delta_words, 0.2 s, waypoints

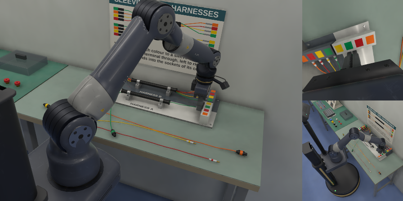R 236 648 945, 0 100 0, -35 0 -94, 5. Base. Camera 691, 3 55 83, 100 -6 0

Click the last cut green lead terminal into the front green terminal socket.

R right 9 near 4 tipright 1 close 5 B500500500
